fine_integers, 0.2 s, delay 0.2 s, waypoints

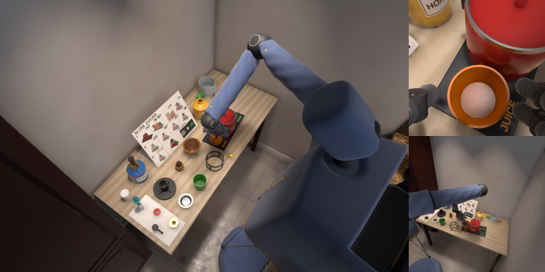R 678 -265 123, 35 -39 -85, -79 -62 -3, 86, tips 0 -55 176, 15 54 178, -15 54 178. Base. Camera 103 435 1418, 39 -40 -83, -72 -69 0
67775,-26452,12347,25467,-12516,7440,8625,0,-5520,17632,1517,5353,17809,-1517,5355,17784,0,0,0

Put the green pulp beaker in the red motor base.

65607,-22074,14642,24322,-19448,8802,9018,0,-5719,17632,1517,5554,17809,-1517,5554,17784,-5,-4,-4
